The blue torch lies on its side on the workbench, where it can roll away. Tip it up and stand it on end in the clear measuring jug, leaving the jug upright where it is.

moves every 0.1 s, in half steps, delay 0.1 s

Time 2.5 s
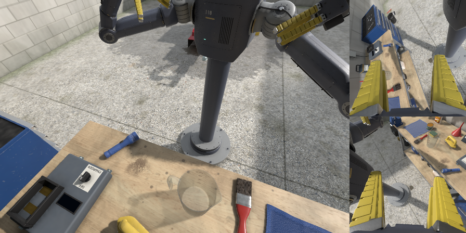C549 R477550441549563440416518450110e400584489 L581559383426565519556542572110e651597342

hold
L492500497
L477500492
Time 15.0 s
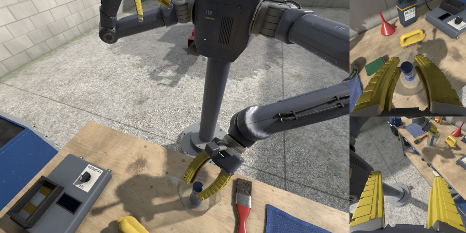C549 R477551441549563440416518450110e400584489 L508618285436558450439500579042e626558330

hold
L504492502
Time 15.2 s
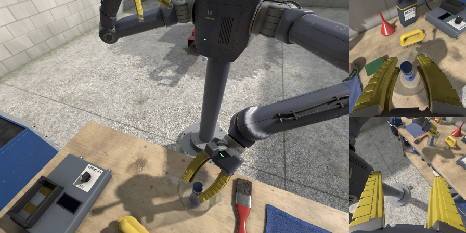C549 R477550441549563440416518450110e400584489 L508618285436558450439500579045e626558330

L509482507
L519464514500500500508
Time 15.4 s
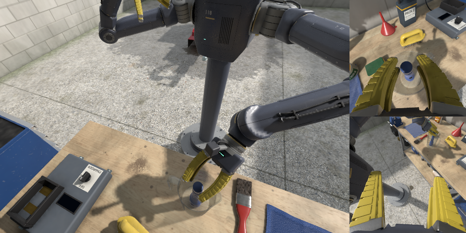C549 R477551441549563440416518450110e400584489 L508617285436558450439500579045e627558330

L532444525
L545430534500500500539e556454517
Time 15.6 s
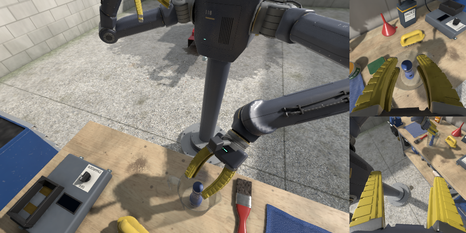C549 R477551441549563440416518450110e400584489 L510613287436558450439500579045e629556330

L554428542e564452523
L556434541502500500540e564462525
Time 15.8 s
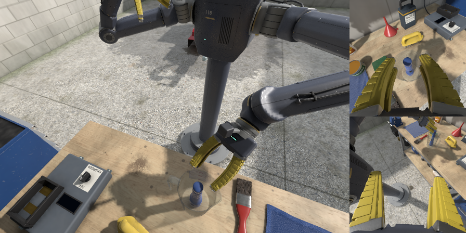C549 R477550441549563440416518450110e400584489 L516605291436558450439500579063e635552332

L552444540502500500536e558472525
L539458531500500500527e546480520
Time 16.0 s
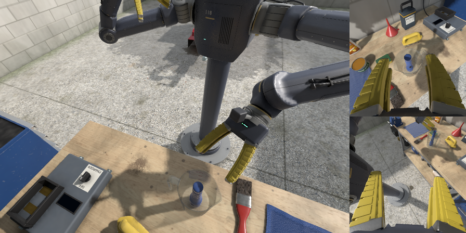C549 R477550441549563440416518450110e400584489 L522598295436558450439500579090e642547335

L526474520
L513488511
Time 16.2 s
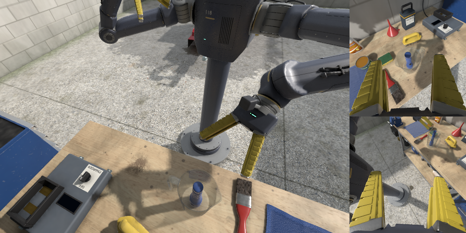C549 R477550441549563440416518450110e400584489 L525594298436558450439500579110e647545337

hold
hold
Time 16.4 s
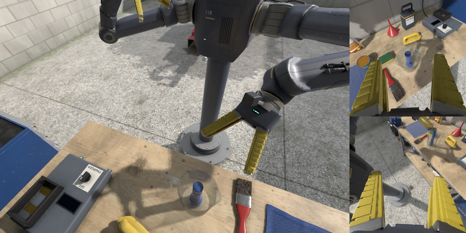C549 R477550441549563440416518450110e400584489 L527593299436558450439500579110e649545338

L500500500
hold
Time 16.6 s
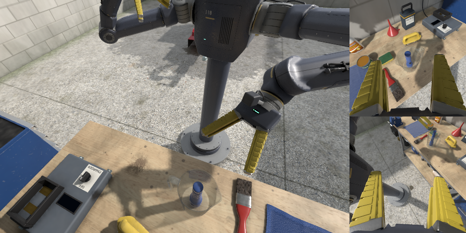C549 R477551441549563440416518450110e400584489 L526593299436558450439500579110e649545338

hold
hold
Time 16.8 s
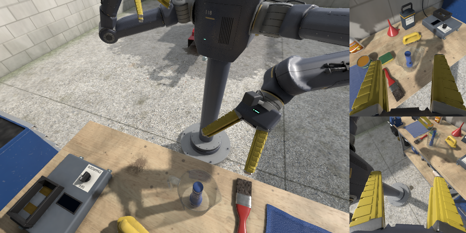C549 R477551441549563440416518450110e400584489 L527593299436558450439500579110e649545338

hold
hold
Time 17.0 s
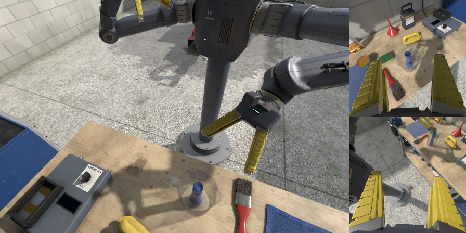C549 R477550441549563440416518450110e400584489 L527593299436558450439500579110e649545338

hold
hold
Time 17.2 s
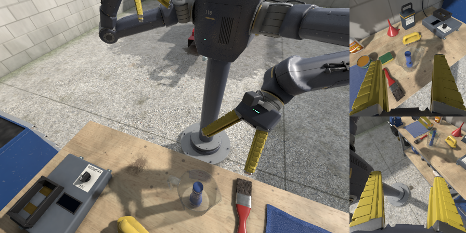C549 R477550441549563440416518450110e400584489 L527593299436558450439500579110e649545338

done
